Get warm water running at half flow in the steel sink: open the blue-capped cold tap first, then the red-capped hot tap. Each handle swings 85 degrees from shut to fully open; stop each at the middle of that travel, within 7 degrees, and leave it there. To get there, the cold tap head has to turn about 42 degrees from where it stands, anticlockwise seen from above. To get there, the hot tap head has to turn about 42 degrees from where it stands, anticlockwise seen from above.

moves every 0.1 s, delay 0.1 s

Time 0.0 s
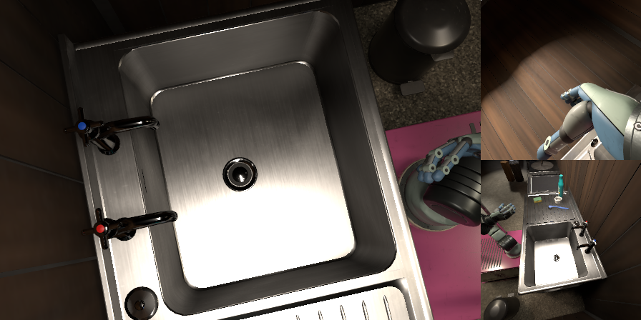C582 R579679260461482410415469543081t513490603i518589604m503590605r489590602l476588586e701706229

hold
R501499500t506503501i500503499m500501500
Rt531522501i501508497m500508499r500503499
Rt549548489i503521488m500521494r499511496l498504498
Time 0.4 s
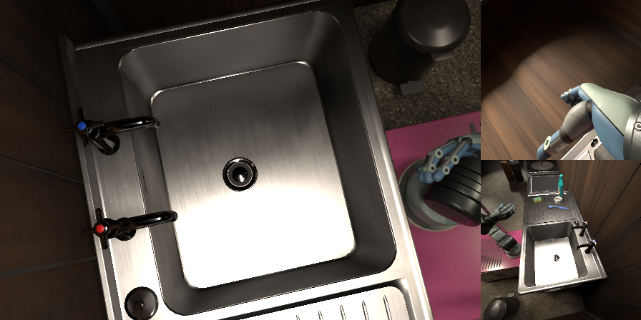C582 R579679260461482410415469543081t514490604i518590604m503590605r489590602l476588586e701706229

Rt542569472i504526481m500528489r497523487l495508494
Rt509574461i504522481m500525486r496526483l492513488
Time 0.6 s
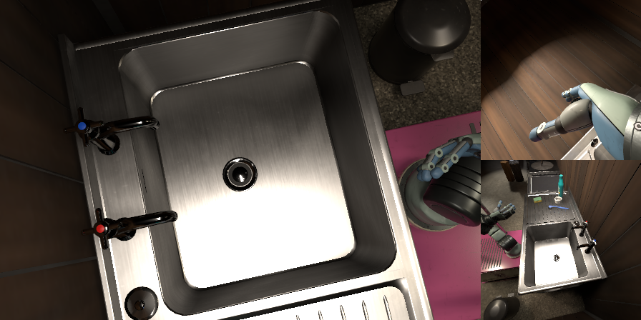C582 R579679260461483410415469543077t544509604i519598600m503599604r489594601l476588585e701706229

Rt488553469i502512488m500518487l492512488
Ri501504495m501508493r498509492l495506494
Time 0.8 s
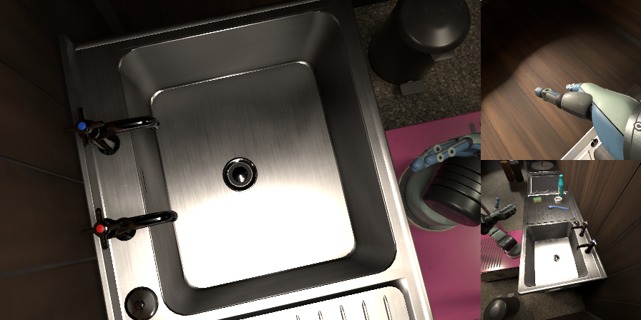C582 R579679260461483410415469543046t567558580i521614589m503618595r487612591l472594581e701706229

Rt490508496i500499500m501502498l498503497
Rt496502499i499485508m500491506r500497502l499500499
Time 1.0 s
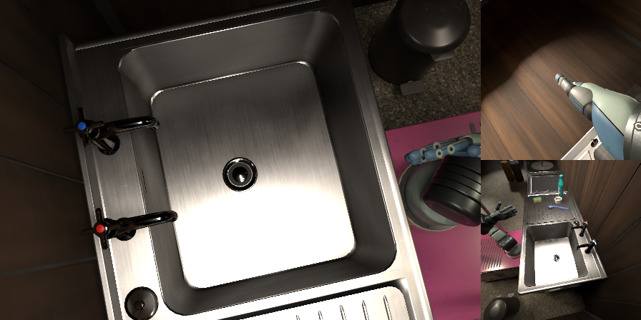C582 R579679260461483410415469543026t554583564i522617586m503626588r485620584l468600576e701706229

Rt501498501i498467508m500470512r502481511l501493504
Rt503496503i498458500m500455507r503460511l503476508
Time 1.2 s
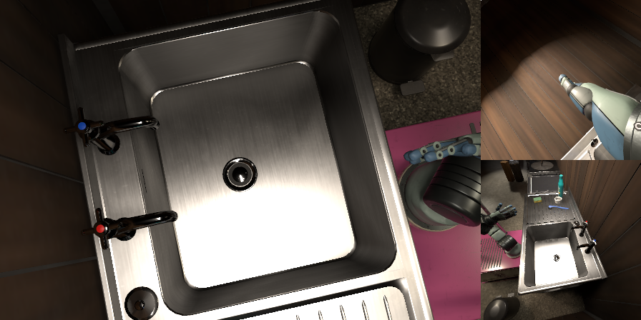C582 R579679260461483410415469543021t550585564i522612590m504624590r485620584l468600576e701706229

Rt504496503i499469493m500461499r503459504l505464503
Rm500474493r502468496l504470497
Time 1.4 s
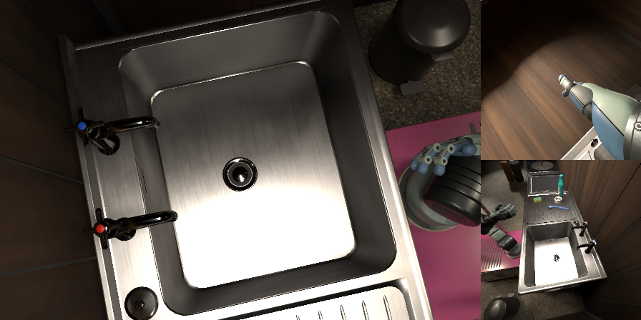C582 R579679260461483410415469543000t551583565i520583595m504596600r487599595l469590581e701706229

Ri500495497l502484495
Rr500493497
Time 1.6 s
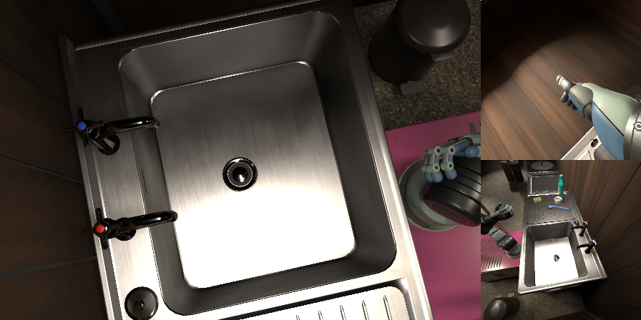C582 R579679260461483410415469543000t553581567i520569589m504575595r489574593l472564581e701706229

Ri500497499m500497499r500495497l501495497
R494500502501501499500i499489494m500488493r501487492l502489492
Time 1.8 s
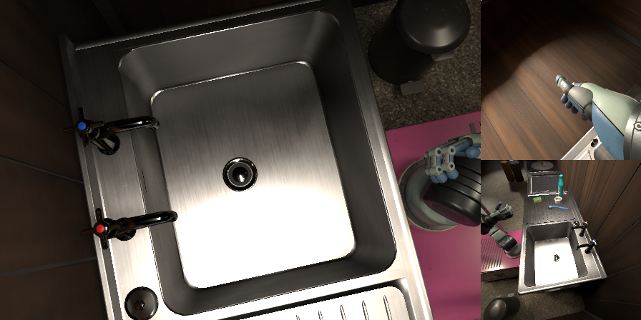C582 R579679260461483410415469543000t554581567i520568588m504571593r489568591l473560579e701706229

R486501505501503497500
R476502508502505495500i499490493m500489493r501490493l501492494
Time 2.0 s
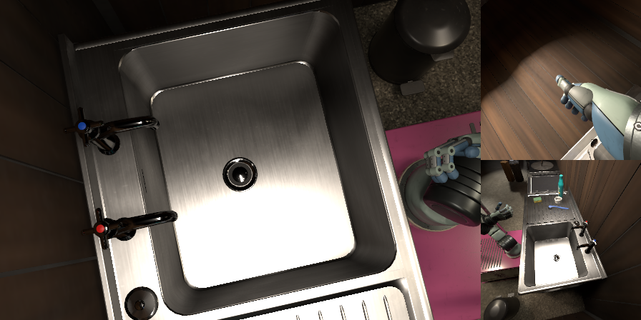C582 R578679260460483410415470543000t554581567i519564587m504567591r489562587l474555575e700705229

R467503510503507493500i500492492m500490492r500491492l501493493
R460504512504509491500i500492492m500491491r500492491l501494493
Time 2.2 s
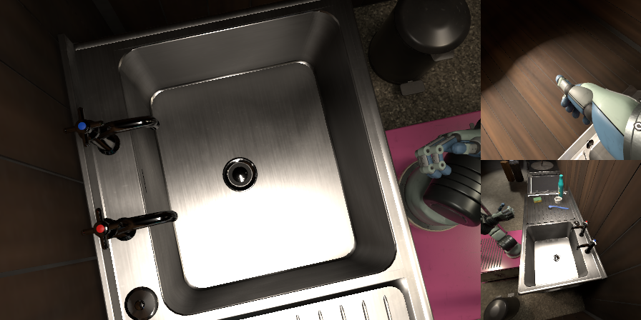C582 R573680262456486411416472546000t554581567i519557582m504559586r490555582l475549571e697702229

R456504513505510490500i500493492m500493491r500493491l500495493e467477498
R454504514504510490500i500495492m500495491r500495491l500496492e473477510
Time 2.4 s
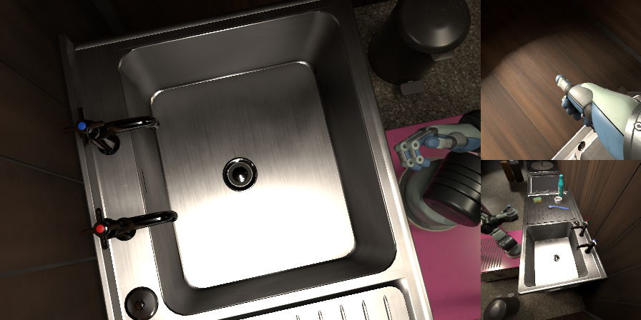C582 R564681265449492414417476551000t554581567i519551576m504552580r490549576l476544566e691697230

R452505515504511490500i500495491m500495490r500495491l500497492e477478519
R452505514505511489500i500495491m500494490r500495490l500497492
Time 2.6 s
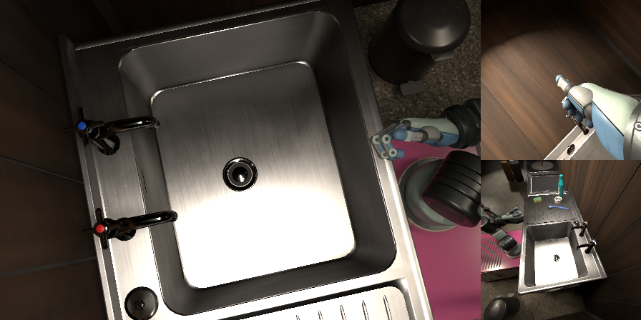C582 R553682268443499418420481556000t554581567i519548571m504549575r490545571l475542561e684692231

R453505513505511490500i500495491m500494490r500495490l500497492
R453506513504510490500i500496491m501495490r500496490l500497493
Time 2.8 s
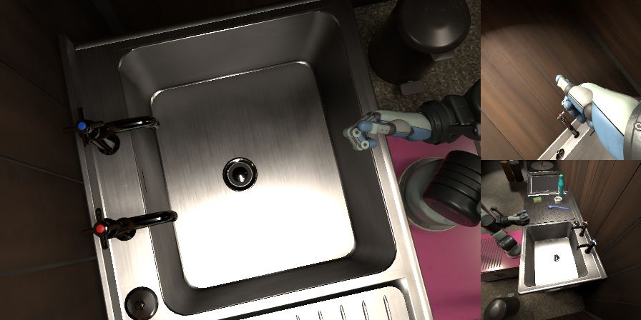C582 R542684271437507423423485562000t554581567i519544565m504545568r490542565l476540556e678687235

R453506513504510490500i500500501m501500500r500500501l500500501
R453507512505511490500t499500500i500501500m500501500r500501500l500500501e464484507
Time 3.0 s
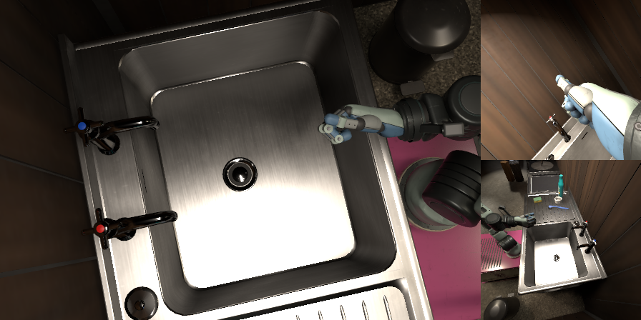C582 R531685274432514428427489567000t554581567i519542560m504541562r490539558l476538551e671683237

R452508512505511489500t498501500i500500499m500500499r500500499l500501500e462484507
R453508512505511490500t497501500i500500499m500500498r500500499l500500499e461486508
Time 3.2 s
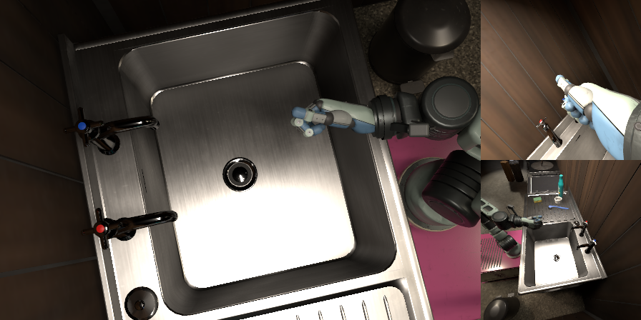C582 R520687277428522435432492573000t554581567i519542561m505542563r490540560l476538552e663679239

R452508512505511490500t496502499i500500498m500500498r500500498e458487506
R454508511504510490500i500500498m500500498l500500499e457489505
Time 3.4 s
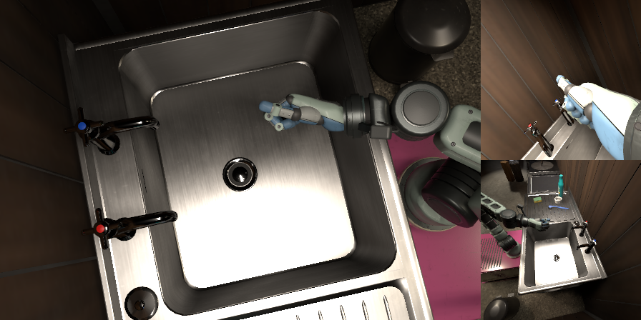C582 R510689280425531442437494578000t552581567i519542559m505542561r490539557l476538551e654675241

R456509510504510491500t496502499i500500497m500500497r500500498e457492504
R461508509504509492500i500500497m500500497r500500498e459495499
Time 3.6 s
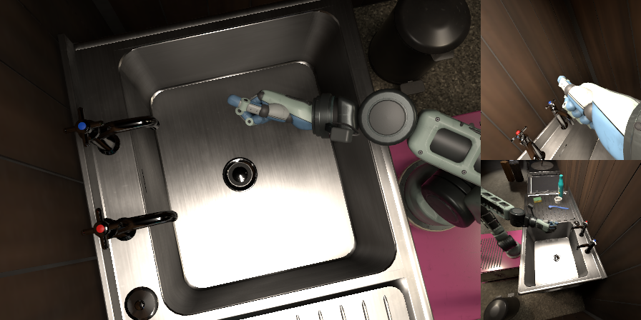C582 R499692282424539448443497582000t550582566i519542558m505542560r490540557l476538551e644673242

R467507507503508493500t497501499m500500497r500500498l500500499
R472506505503507493500i500500497m500500497r500500498
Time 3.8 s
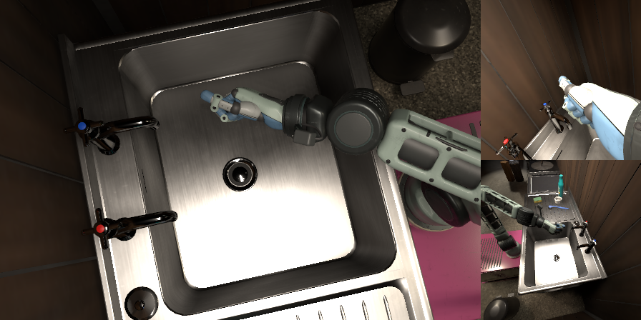C582 R490694285423545455448497586000t548583566i519542556m505542558r490540556l476538550e635672242

R473506504503506494500m500500497r500500498l500500499
R473507504503507494500t499500500i501500498m500500497r500500498l500500499
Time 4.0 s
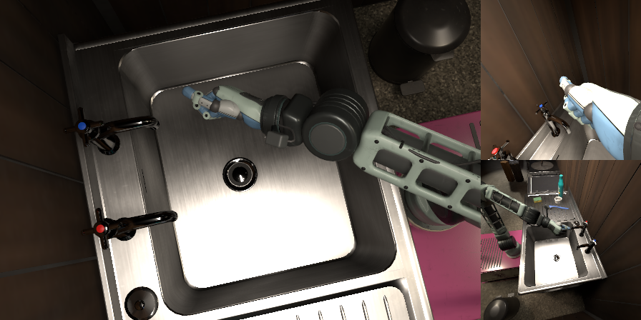C582 R483696286423550460453498588000t546584565i519542555m505542556r490540554l476538550e627672240

R473508504503507494500i501500498r500500498
R473508503503506494500i500500498m500501497r500500498l500500499
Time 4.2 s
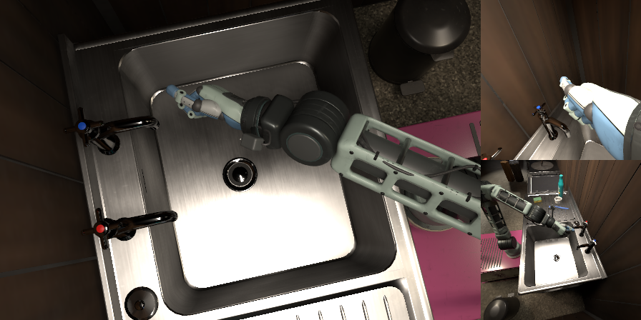C582 R476698287424555465457498590000t546584565i519542553m505542554r490540553l476538549e620673237

R470511503503507493500i500500498m500501497r500500498e457512483
R465514502504509492500i500501498r500500498l500500499e451516482
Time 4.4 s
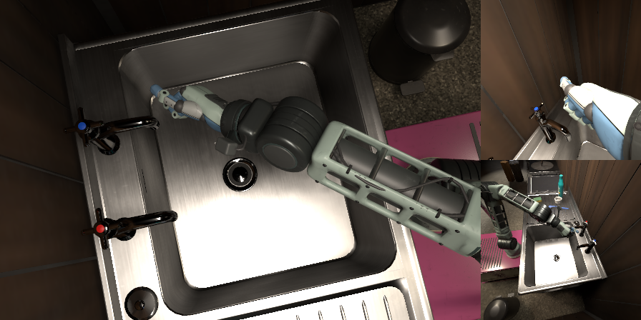C582 R470701288425559470461498592000t545584565i519542552m505541553r490540552l476538549e611675233

R465517501504509492500i500501498m500501497r500500498e448521477
R468518500503508493500i500501498m500501497l500500499
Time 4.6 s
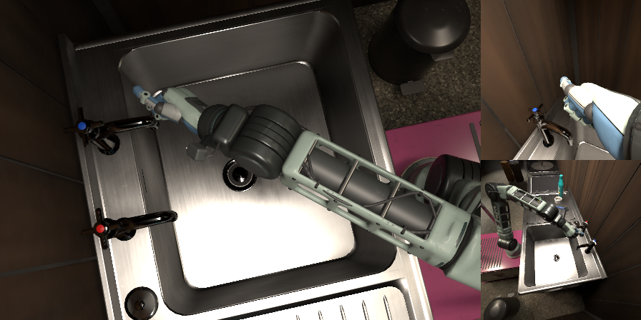C582 R462705289427565476467498594000t545584565i519541552m505541552r490540551l476538548e601678230

R475517499503506494500i500501497m500501497r500500498
R483514498503505495500m500501497
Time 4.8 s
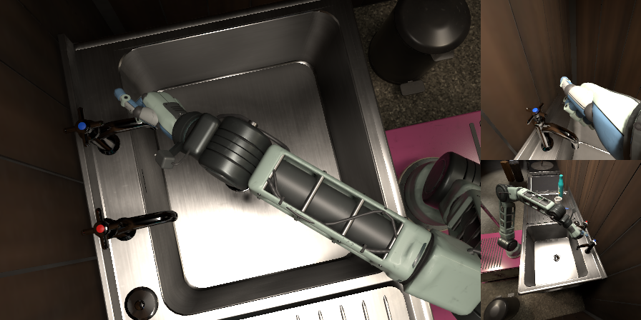C582 R456708289430568481472498596000t545584565i519541551m505541552r490539550l476538548e589683224

R491508498i500501497r500501498l500500499
R497502499500501499500i500501497m500501497r500501498
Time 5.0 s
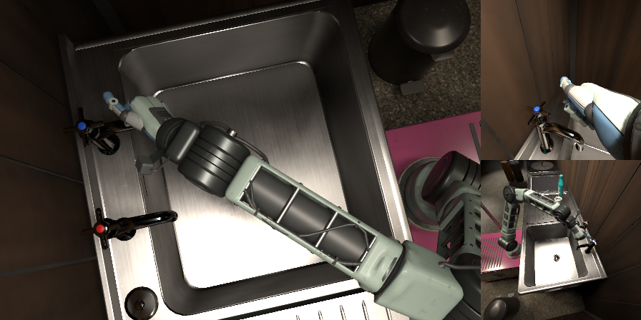C582 R450714289433573486477497597000t545584565i519541550m505540550r490539549l476538547e582688220

R501499500500501500500
Ri500501497m500501497r500501498l500500499
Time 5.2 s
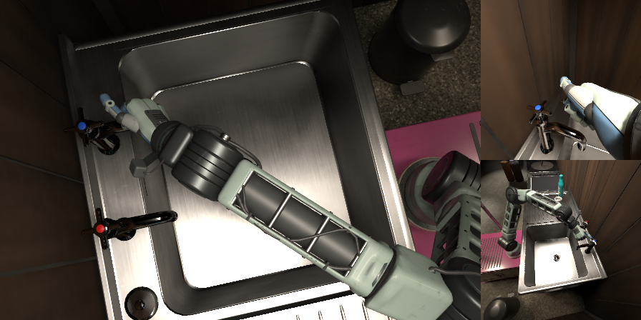C582 R449715289433573487478497597000t545584565i519540549m505540549r490539549l476538547e581689220

Rr500501498
Rm500501497
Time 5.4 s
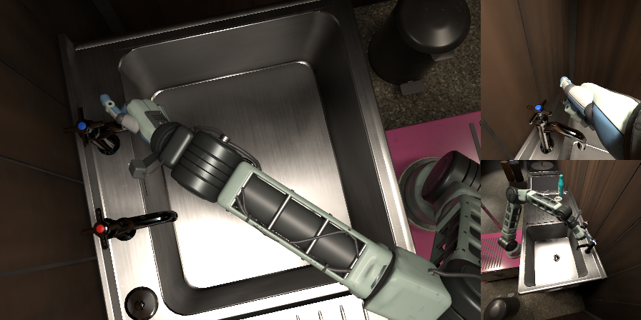C582 R449715289433573488478496598000t545584565i519540548m505539548r490539548l476538546e581689219

R501498500r499501498l499500499
R502497500m500501497
